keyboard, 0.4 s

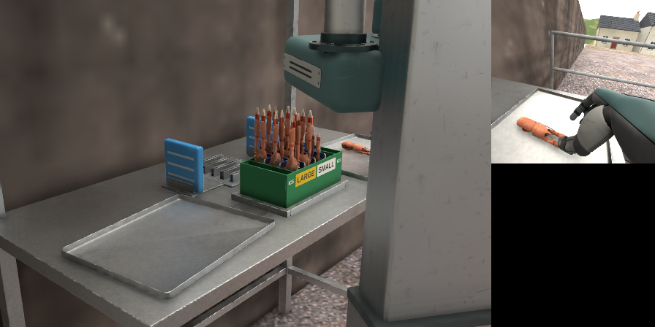R 416 441 1605, -35 84 41, 76 0 65, 22, tips 15 21 124, 15 73 125, 7 44 74. Base. Camera 522, 0 32 95, 100 0 0

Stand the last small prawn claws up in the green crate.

> d3 f41 s3 k1
